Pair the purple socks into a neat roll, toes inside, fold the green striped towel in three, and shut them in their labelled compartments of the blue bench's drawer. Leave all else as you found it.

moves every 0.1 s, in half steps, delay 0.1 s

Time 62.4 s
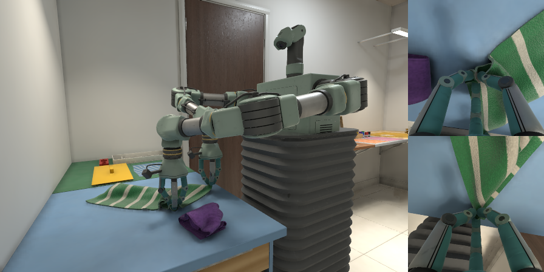C507 R507568442500600500485500599003t500492647i508506648m490506649e476484499 L476575407500600499405500531007t500510647i510494647m488493647e535506369

Lt500475485i470517477m527516479
Li471518477
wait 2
R502480504500494500500 L510472498502496500500
R500458508500490500500 L514440496502490500500
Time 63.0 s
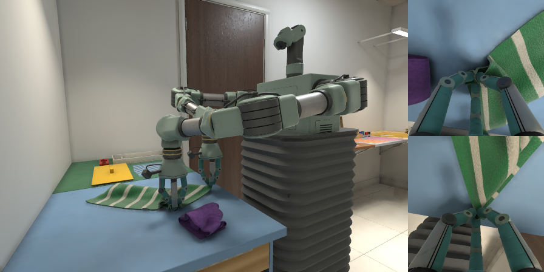C507 R507568442500600500484500599003t500492647i508506648m490506649e476484499 L477574407500600499405500530006t500508646i509493647m489493646e535505369

R498434512500486502500 L518406496502484500500
R500420518500482502500 L524390497502482502500
R498408520500474504500 L532384495500476504500
R497402524500468506500 L538388495500470506500
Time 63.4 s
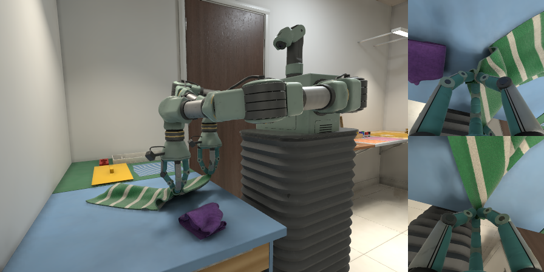C507 R506554445499600499472500596003t500492647i508506648m490506649e477473504 L480555406499600500402499519005t500508646i509493647m490493646e537494363

R494400522500466510500 L544396495498466508500
R495404524498464512500 L548404495498464510500
R494408522498464512500 L550406495498462510500
R495410524498462512500 L550408495498462512500e525460473
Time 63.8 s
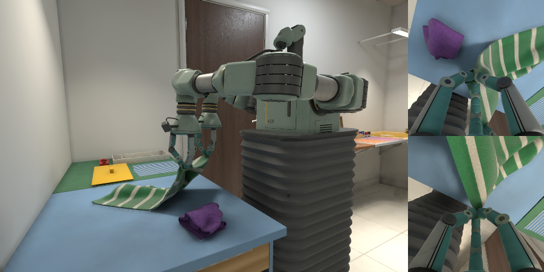C507 R504536449492600497451499587003t500492647i508506648m490505649e481459512 L488537405492600498400492496005t500508646i510494647m490493646e542483357

R494408522498462512500 L550408497498462512500
R494406522498462512500 L550412497498462512500
R494404516500464514500 L550410497498462512500
R492402512500464514500 L550410497498464512500
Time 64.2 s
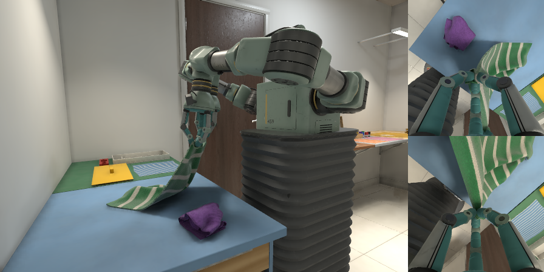C507 R503519453485599493432495573003t500492647i508506648m490505649e487448521 L497520405485599494405484472005t500508647i510494647m490493646e547475353

R494400506502464516500e543440529 L552406497500466514500
R494400502502466518500e543442525 L554404497502466516500
R496400500502466518500e542446519 L556400497502466518500
R498402498502468518500e540452517 L558398499500464518500
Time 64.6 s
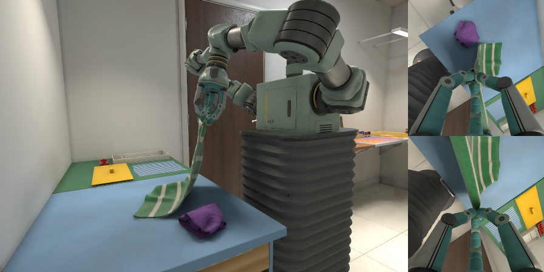C507 R501500453477597489418486555003t500492647i508506648m490505649e495437526 L506503404476597491416475451005t500508647i510494647m490493646e553464351

R496398496502468518500 L558396499500464518500
R496394496502468520500 L556396499500466516500
R496388494502470520500 L550394499502470516500
R498388494502472518500 L546394501502474516500
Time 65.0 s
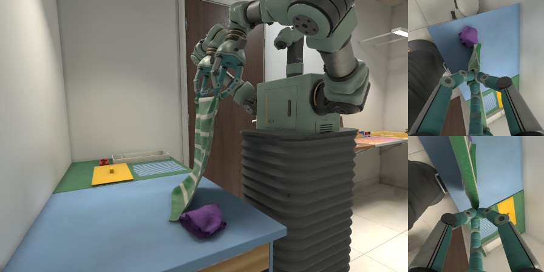C507 R500481452468593484410475537003t500492647i508506648m490505649e504428529 L516483404467593485432466435006t500508647i510495647m490493646e560450352

R498400494502478516500 L538404501502478514500
R500420494502484512500 L530422499500484510500
R498450498502492508500 L518454498500490506500
L508480498
